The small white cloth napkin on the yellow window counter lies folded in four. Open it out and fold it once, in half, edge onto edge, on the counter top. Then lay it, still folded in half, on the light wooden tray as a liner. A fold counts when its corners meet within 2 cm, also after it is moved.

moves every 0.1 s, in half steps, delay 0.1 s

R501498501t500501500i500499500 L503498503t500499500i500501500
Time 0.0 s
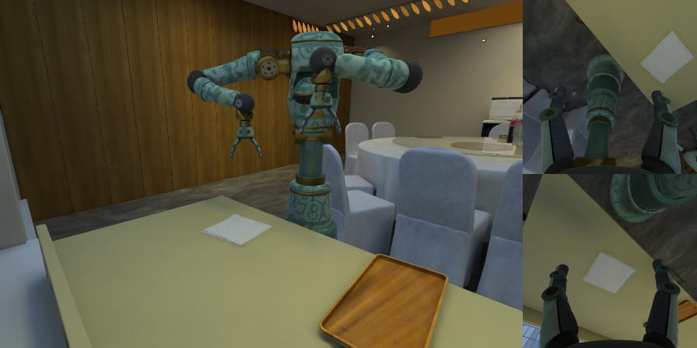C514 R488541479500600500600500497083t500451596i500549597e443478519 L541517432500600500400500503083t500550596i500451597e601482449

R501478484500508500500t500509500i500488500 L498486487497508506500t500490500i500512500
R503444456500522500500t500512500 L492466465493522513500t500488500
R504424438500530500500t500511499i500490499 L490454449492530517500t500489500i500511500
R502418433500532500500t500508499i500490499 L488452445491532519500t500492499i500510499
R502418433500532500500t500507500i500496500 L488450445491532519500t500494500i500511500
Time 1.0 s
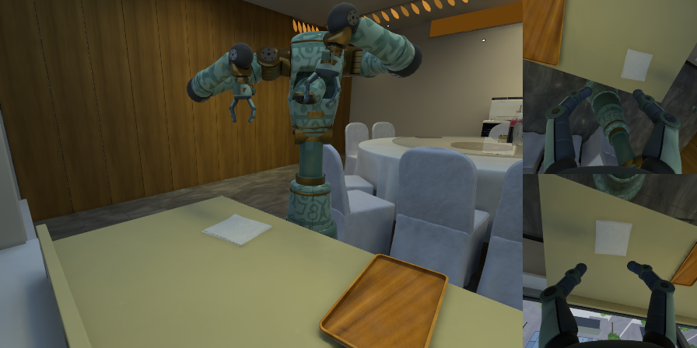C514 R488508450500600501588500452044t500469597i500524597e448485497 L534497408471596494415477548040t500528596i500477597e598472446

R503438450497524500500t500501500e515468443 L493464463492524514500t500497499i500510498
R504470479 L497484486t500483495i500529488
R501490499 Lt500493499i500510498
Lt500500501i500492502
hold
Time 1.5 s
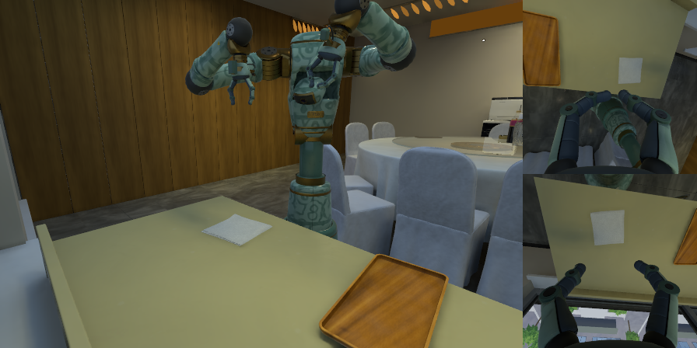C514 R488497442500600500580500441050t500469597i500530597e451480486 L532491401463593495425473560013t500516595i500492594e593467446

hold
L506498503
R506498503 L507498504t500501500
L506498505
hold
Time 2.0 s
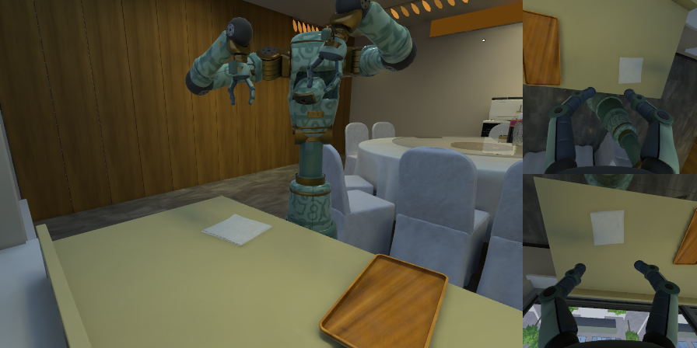C514 R489497442500600500581500441050t500469597i500530597e451480486 L532491401463593495425473560029t500520596i500480597e594468446

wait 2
R502502504 L503500503
R503508503e503510497 L503506503e496504499
R503514503e503518494 L502514504e497512500
R503522503e503526494 L503522503e499520499
R503528503e501534496 L503530503e499528499
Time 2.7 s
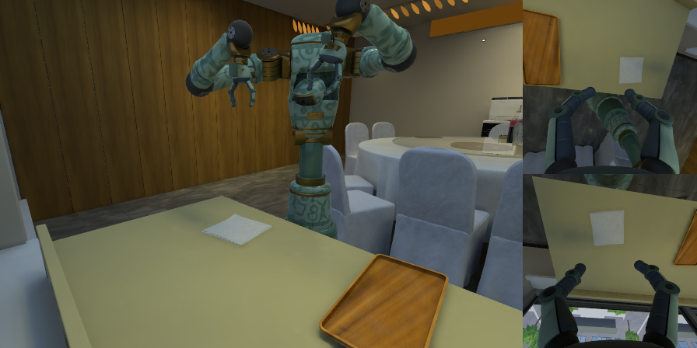C514 R489499442500600500581500441050t500469597i500530597e451482486 L532493401463593495425473560030t500521596i500480597e594469445

R503536503e501540496 L503538503e499536499
R501544501e501544496 L503544503e500542497
R500550503e501548499 L503550503e500546497
R502550504e501548499 L504550504e500546497
R503542503e501544496 L504542504e500542497
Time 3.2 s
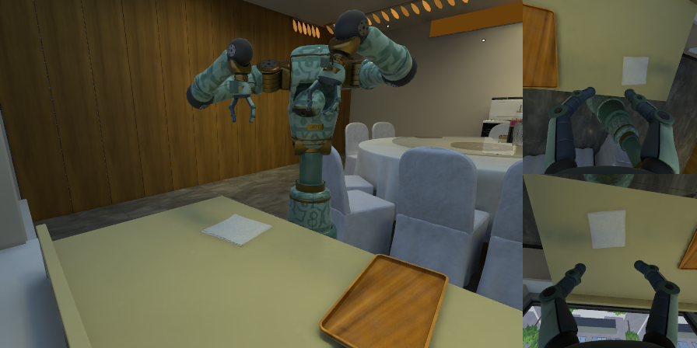C514 R489512442500600500581500441050t500469597i500530597e451495486 L532506401463593495425473560030t500521596i500480597e595482445

R503540503e501542496 L502542504e497540497
R501538501e501540496 L502538504e497538497
R501536501e501538496 L503534503e497536497
R503534503e500536494 L503534503e497534497
R503534503e500538494 L503534503e498536496
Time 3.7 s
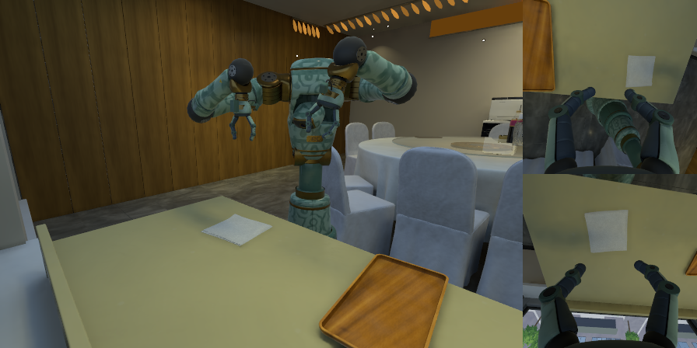C514 R489523442500600500581500441050t500469597i500530597e450505486 L533517401463593495425473560030t500521596i500480597e596492444

R503538503e500542494 L503538503e498540496
R503542503e501546496 L503542503e498544496
R502540504e501544496 L503542503e498542496
R500538503e500542494 L503538503e498540496
R501540501e501544493 L503540503e498542496
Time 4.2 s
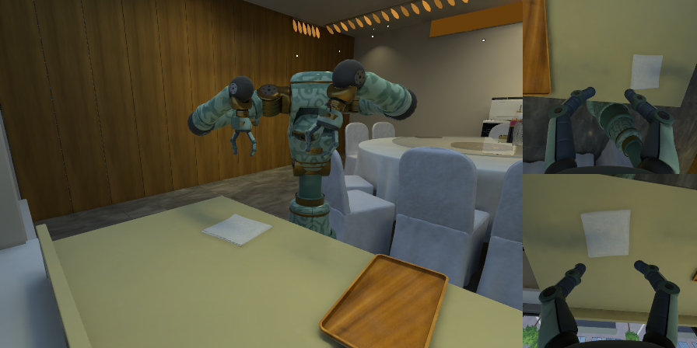C514 R489533442500600500581500441050t500469597i500530597e450514485 L533527401463593495425473560030t500521596i500480597e596501443

R503540503e501544493 L502540504e498542496
R503540503e500544494 L503540503e498544496
R503542503e500544494 L503542503e498544496
R503540503e500542494 L503540503e498542496
R501536501501502501500e500540494 L502536504e498540496
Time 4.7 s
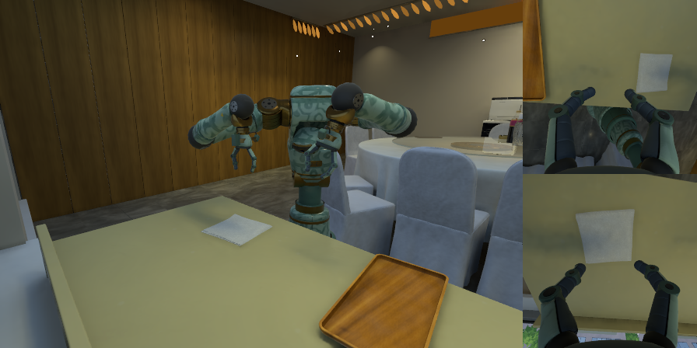C514 R489545442500600500581500441050t500469597i500530597e450526485 L533539401463593495425473560030t500521596i500480597e597513442

R501534501e500538494 L502536504e498538496
R501534501500500500500e498538496 L503536503e498536496
R502534504e498538496 L503534503e498536493
R502538504e498542496 L501538501e498540493
R501542501e500544494 L501542501e498544493
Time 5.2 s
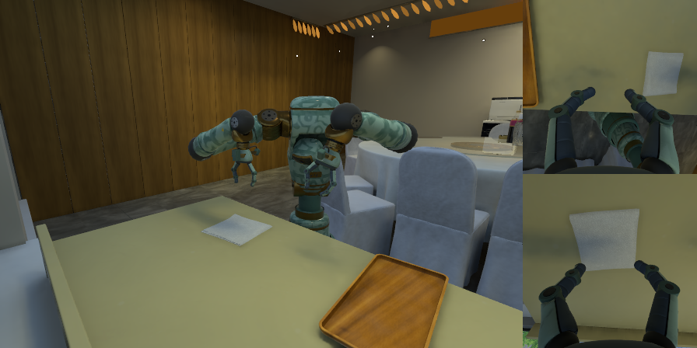C514 R489556442500600501580500440050t500469597i500530597e449538484 L533550401463593495425473560030t500521596i500480597e598526440

R501542501e500544494 L503540503e500544494
R503538503e500542494 L503538503e500542494
R503536503e500540494 L503536503e500540494
R501536501e500540494 L503536503e500538494
R501534501e498538496 L502534504e500538494
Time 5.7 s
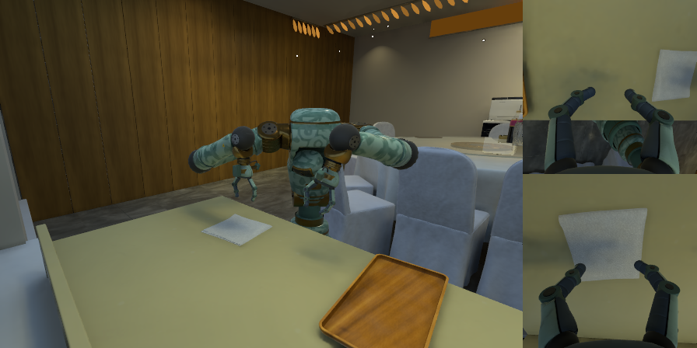C514 R489567442500600500580500440050t500469597i500530597e448549484 L533561401463593495425473560030t500521596i500480597e599537439

R502534504e498536496 L502532504e500536494
R502528504e498536493 L503528503e500534492
R503522503e500536489 L503522503e500532492
R501514501e500522492 L502514504
Re500510497
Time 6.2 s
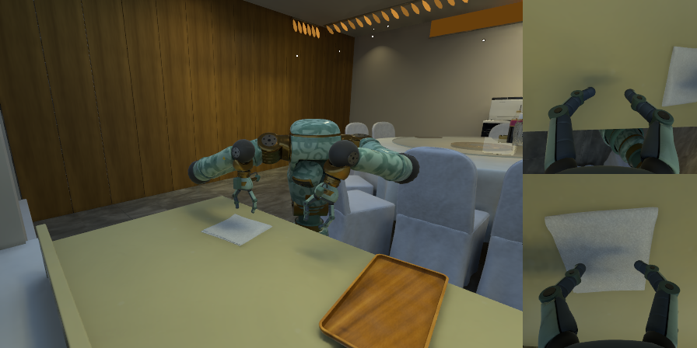C514 R489575442500600501580500440050t500469597i500530597e448557483 L533569401463593495425473560030t500521596i500480597e600545437

hold
hold
hold
hold
R494524500e492492514 L501500501
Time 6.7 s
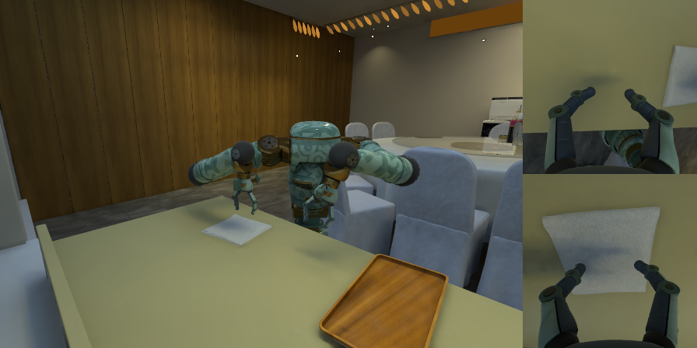C514 R489576442500600500580500440050t500469597i500530597e448557483 L533570402463593495425473560030t500521596i500480597e600546437

R486546500497500500500e487488529
R486544500
R494530500
R499520501
R501514501
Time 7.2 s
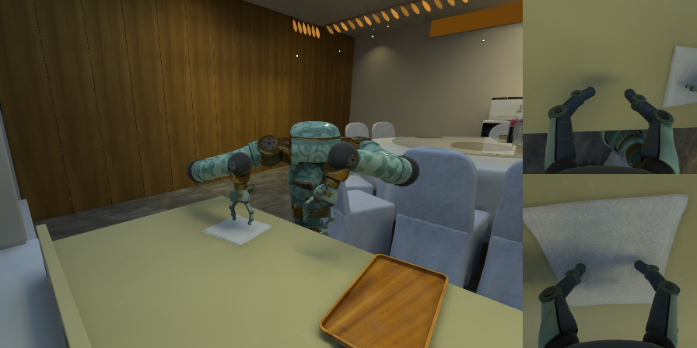C514 R486584441500600499580500440050t500469597i500530597e446556488 L532570401463593495425473560030t500521596i500480597e600546437

R501508501
hold
hold
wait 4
R501500501503500500500
R501502501
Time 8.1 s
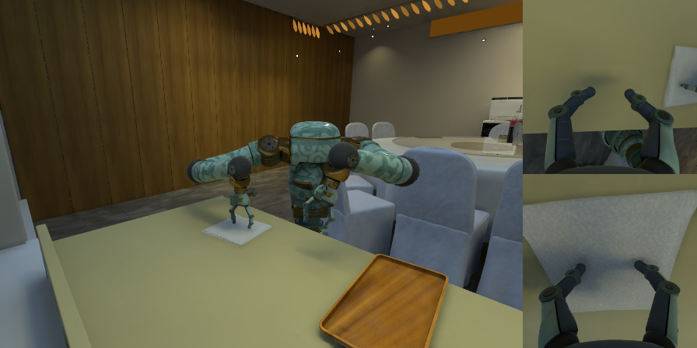C514 R486587441500600499580500440050t500469597i500530597e445556488 L532570401463593495425473560030t500521596i500480597e600546437

R501504501500500500500
hold
R502502504
R503504503
R501504501
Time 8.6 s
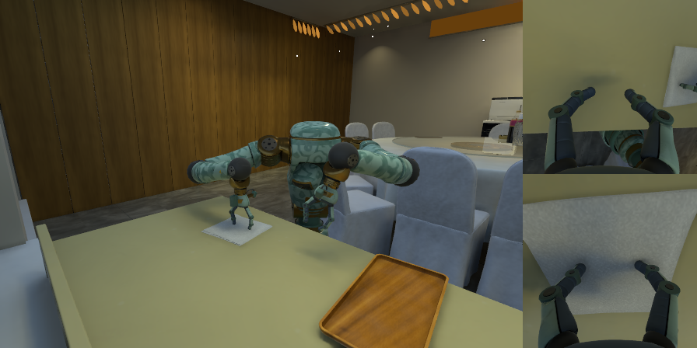C514 R486588441500600500580500440050t500469597i500530596e446557488 L533570401463593495425473560030t500521596i500480597e600546437

hold
hold
R510504498
R518502492
R528502485t500501500e519518465
R536502479e521514457
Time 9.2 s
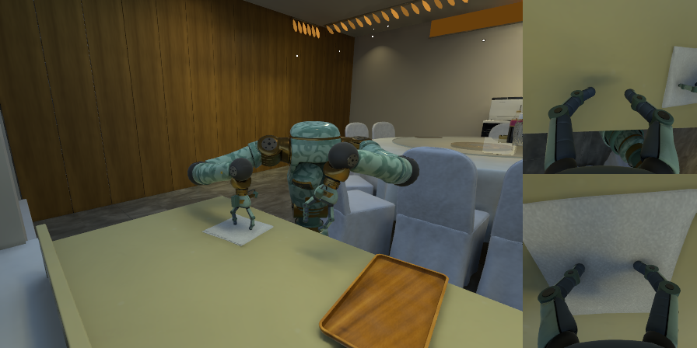C514 R487588440500600500580500440050t500468596i500529596e447558486 L532570401463593495425473560030t500521596i500480597e600546437

R539502476i500502501e521506454
R537502478t500502500e523506455
R539502479i500503501e524504457
R540504477e524500457
R539504476i500504501e526496458
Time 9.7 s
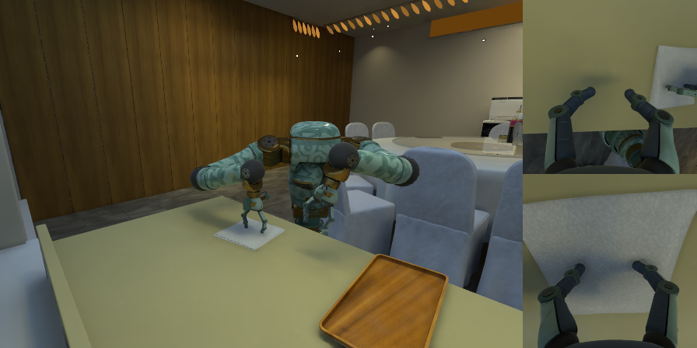C514 R497588434500600500580500440049t500469596i500528597e452560475 L533570401463593495425473560030t500521596i500480597e600546437

R537504478e527496460
R539504479t500502500i500505501e526494461
R539504479e527492462
R531504482i500505501e523494470
R522504488e521502478
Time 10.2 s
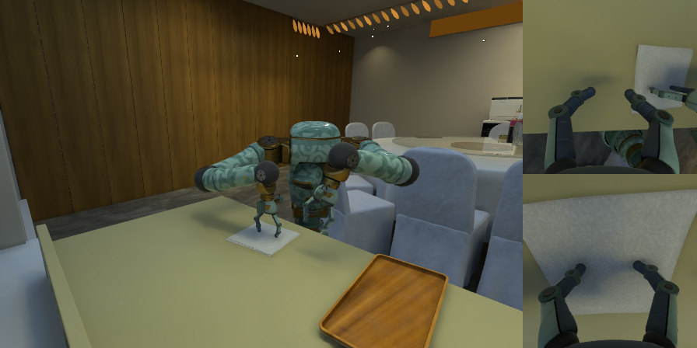C514 R506588427501600500580500440049t500470596i500529597e458558466 L533570401463593495425473560030t500521596i500480597e600546437

R514504494
hold
Ri500504500
hold
Rt500501500
R503500503t500499500
R501494501
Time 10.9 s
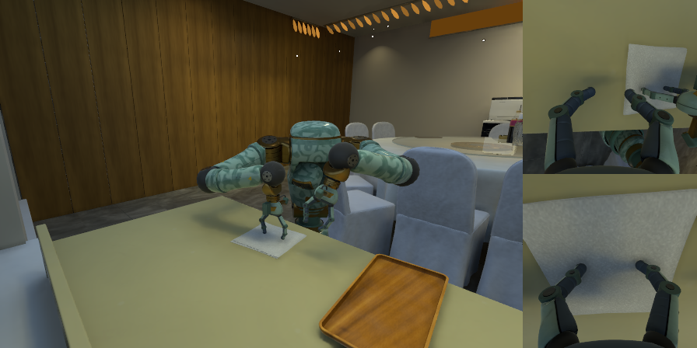C514 R509588425501600500580499440050t500470596i500531597e460558463 L533570401463593495425473560030t500521596i500480597e600546437

R501482501t500499500e501484493
R501472501t500501500i500499500e500472492
R502478504t500510499i500485499
Rt500499500i500497500
R501498501t500509499i500486498
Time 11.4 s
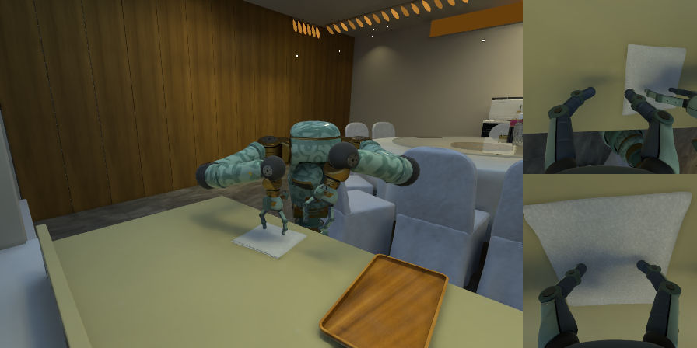C514 R509584425500600500580500440048t500472596i500530597e460554462 L533570401463593495425473560030t500521596i500480597e600545437

Rt500495500i500505500
Rt500496500
hold
hold
R472490495500500503500t500505500i500495500 L461504510497502503500t500495500i500505500
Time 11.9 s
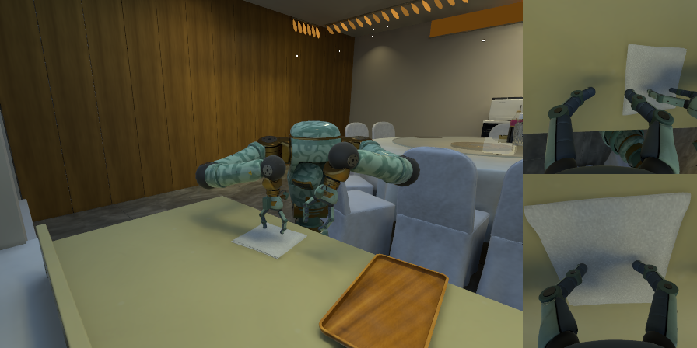C514 R509584425500600500580500440048t500470596i500529597e460554462 L533570401463593495425473560030t500521596i500480597e600546437

R442482486503500506500i500495500 L418510517493504507500
R427478484503500506500t500505500i500495500 L400512522493504507500t500495500i500505500
R429478483503500506500t500505500i500495500 L403510522493504507500t500495500i500505500
R430478484503500506500t500505500i500495500e483470515 L404510520492504509500t500495500i500505500
R433480484503500506500t500505500i500495500e484472518 L406512519492502509500t500495500i500505500
